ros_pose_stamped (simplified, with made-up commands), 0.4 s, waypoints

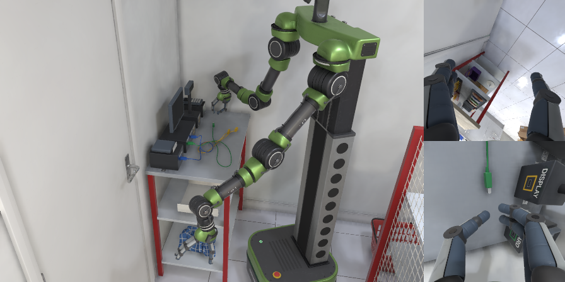R 307 -676 942, 42 -7 -90, 89 -14 43, 15, tips 0 -16 145, 12 15 146, -12 15 147. L 688 441 885, 45 16 -88, -89 4 -45, 126, tips 0 75 145, 12 -74 147, -12 -74 147. Base. Camera 883 1519 2116, -20 -83 -53, -97 24 0
right_pose: {position: {x: 0.3075, y: -0.6762, z: 0.9416}, orientation: {x: 0.743, y: 0.632, z: 0.141, w: 0.168}}
right_gripper: {position: 0.0145}
right_thumb: {thumb_x: 0.0000, thumb_y: -0.0164, thumb_z: 0.1454}
right_index: {index_x: 0.0115, index_y: 0.0153, index_z: 0.1464}
right_middle: {middle_x: -0.0115, middle_y: 0.0151, middle_z: 0.1466}
left_pose: {position: {x: 0.6877, y: 0.4415, z: 0.8845}, orientation: {x: -0.685, y: 0.685, z: -0.104, w: 0.224}}
left_gripper: {position: 0.1261}
left_thumb: {thumb_x: 0.0000, thumb_y: 0.0752, thumb_z: 0.1454}
left_index: {index_x: 0.0115, index_y: -0.0741, index_z: 0.1465}
left_middle: {middle_x: -0.0115, middle_y: -0.0741, middle_z: 0.1465}
base: {forward: 0.0000, left: 0.0000, turn_left: 0.000}

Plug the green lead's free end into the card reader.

right_pose: {position: {x: 0.3208, y: -0.6315, z: 0.9143}, orientation: {x: 0.761, y: 0.621, z: 0.119, w: 0.148}}
right_thumb: {thumb_x: 0.0000, thumb_y: -0.0167, thumb_z: 0.1455}
right_index: {index_x: 0.0115, index_y: 0.0149, index_z: 0.1465}
right_middle: {middle_x: -0.0115, middle_y: 0.0155, middle_z: 0.1467}
left_pose: {position: {x: 0.6878, y: 0.4417, z: 0.8844}, orientation: {x: -0.685, y: 0.685, z: -0.104, w: 0.223}}
base: {forward: 0.0002, left: -0.0001, turn_left: 0.000}
